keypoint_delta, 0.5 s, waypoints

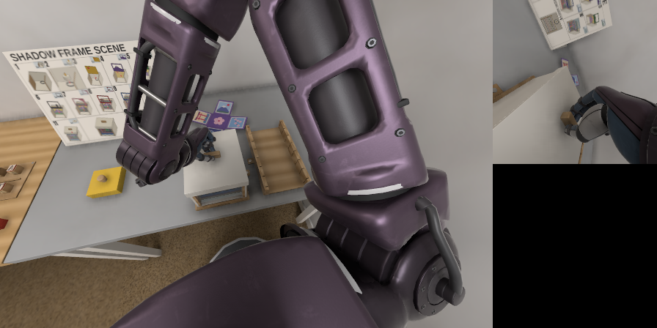R -97 358 253, 44 89 14, -22 -4 97, 9, tips 11 28 104, 19 49 105, 5 50 105, -8 36 47, -18 35 42. Base. Camera 502, 0 85 53, 100 0 0

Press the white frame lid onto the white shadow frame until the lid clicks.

R501508501499500506503501488t503514496i500493498m500495498r500500500l500500500 B500500500
